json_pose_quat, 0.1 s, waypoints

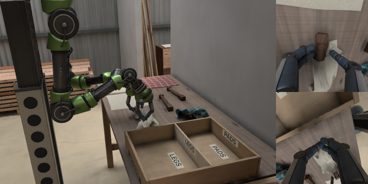R 413 -226 116, 0 0 -100, -94 34 0, 0, tips 0 -5 145, 12 4 146, -12 4 146. L 447 63 46, 17 -1 -98, 98 -10 17, 40, tips 0 29 146, 12 -28 147, -12 -28 147. Base. Camera 100 -1339 685, 23 91 -35, 96 -26 -4
{"right": {"position": [0.413, -0.226, 0.116], "rotation": [0.000, 0.572, -0.820, 0.002], "gripper": 0.000, "thumb": [0.000, -0.005, 0.145], "index": [0.012, 0.004, 0.146], "middle": [-0.012, 0.004, 0.146]}, "left": {"position": [0.447, 0.063, 0.046], "rotation": [0.063, 0.740, 0.667, 0.060], "gripper": 0.040, "thumb": [0.000, 0.029, 0.146], "index": [0.012, -0.028, 0.147], "middle": [-0.012, -0.028, 0.147]}, "base": [0.000, 0.000, 0.000]}

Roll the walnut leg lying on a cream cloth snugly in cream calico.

{"right": {"position": [0.413, -0.225, 0.116], "rotation": [0.000, 0.579, -0.816, 0.003], "thumb": [0.000, -0.002, 0.144], "index": [0.012, 0.003, 0.145], "middle": [-0.012, 0.002, 0.145]}, "left": {"position": [0.447, 0.062, 0.031], "rotation": [0.061, 0.739, 0.668, 0.058], "gripper": 0.041, "index": [0.012, -0.028, 0.146], "middle": [-0.012, -0.029, 0.147]}}
